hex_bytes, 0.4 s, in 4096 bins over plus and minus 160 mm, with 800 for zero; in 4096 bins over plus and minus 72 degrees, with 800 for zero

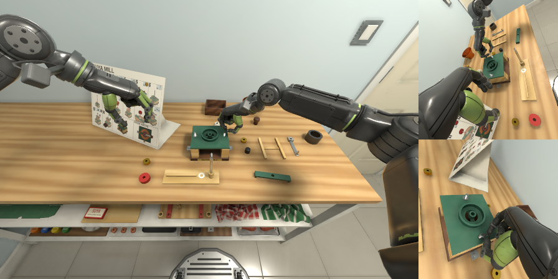R 73 399 436, -13 98 -12, -72 -1 70, 3, tips 18 33 107, 19 58 109, 7 44 67, -10 42 60, -22 41 54. L -209 257 326, 1 100 0, -90 0 -43, 44, tips 15 -17 124, 24 -76 125, 7 -77 126, -10 -40 66, -21 -39 59. Base. Head 0 46. Camera 500, 0 72 70, 100 0 0

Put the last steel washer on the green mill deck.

80280380B800800800FFF80080080080080080080080080080080080080080080080080080080080080089D800800800800800800800800800800800800800800800800800800800800
